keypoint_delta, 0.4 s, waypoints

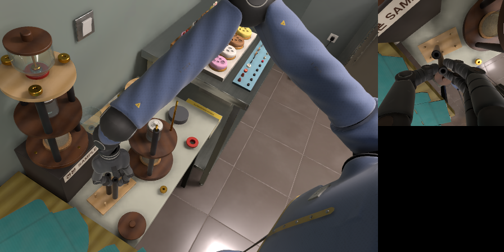R -91 910 462, 4 100 2, 91 -4 41, 8, tips 0 -15 176, 15 14 178, -15 16 178. Camera 1816, 14 77 62, 98 -18 0

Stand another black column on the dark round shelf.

R568370517509500504495500496t500508497i500493498m500494498
